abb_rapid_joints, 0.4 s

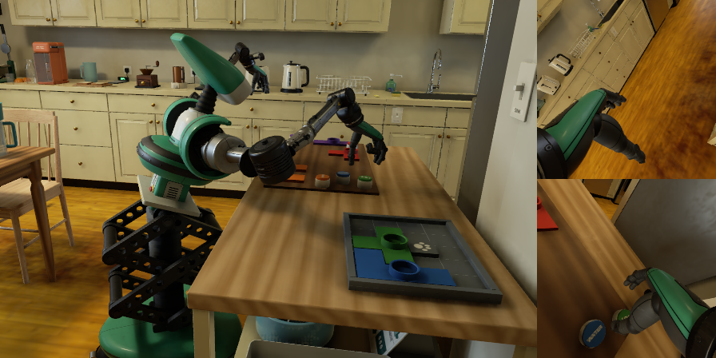R joints 137 79 -92 111 81 -81 38, 559 -345 943, 0 0 -100, 100 -9 0, 72, tips 16 3 125, 24 90 125, 6 91 126, -10 40 66, -22 39 59. L joints 113 77 -44 91 66 -108 29, 510 510 1059, 0 0 -100, -87 -49 0, 96, tips 15 12 123, 21 -106 124, 4 -106 125, -12 -107 122, -28 -104 102. Torso joints 89. Base. Camera -161 -1382 1284, 34 89 -32, 94 -35 2
T_ROB_R: MoveAbsJ [136.6,78.9,-91.6,111.4,80.9,-81.0,37.7], vmax, fine, tool0;
T_ROB_R: g_MoveTo 72.3;
T_ROB_R: Set_thumb [15.5,3.1,124.6];
T_ROB_R: Set_index [23.6,90.3,125.4];
T_ROB_R: Set_middle [6.4,90.6,125.5];
T_ROB_R: Set_ring [-9.9,40.1,66.2];
T_ROB_R: Set_little [-21.5,39.2,59.1];
T_ROB_L: MoveAbsJ [113.4,76.8,-43.9,91.1,65.6,-108.4,29.3], vmax, fine, tool0;
T_ROB_L: g_MoveTo 96.0;
T_ROB_L: Set_thumb [15.1,12.0,123.1];
T_ROB_L: Set_index [21.1,-105.7,124.2];
T_ROB_L: Set_middle [4.0,-106.2,125.3];
T_ROB_L: Set_ring [-12.5,-106.9,121.5];
T_ROB_L: Set_little [-28.1,-104.4,102.2];
Set_torso [89.1];
Set_base [0.0,0.0,0.0];

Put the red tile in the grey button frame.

T_ROB_R: MoveAbsJ [136.4,62.2,-93.8,107.0,78.2,-81.2,51.3], vmax, fine, tool0;
T_ROB_R: Set_thumb [15.6,2.4,124.5];
T_ROB_R: Set_index [23.4,90.8,125.3];
T_ROB_R: Set_middle [6.3,90.8,125.5];
T_ROB_R: Set_ring [-9.9,40.1,66.3];
T_ROB_R: Set_little [-21.3,39.2,59.1];
T_ROB_L: MoveAbsJ [113.2,76.6,-43.2,90.9,65.4,-108.8,29.1], vmax, fine, tool0;
Set_torso [87.8];
Set_base [-0.2,0.0,0.0];
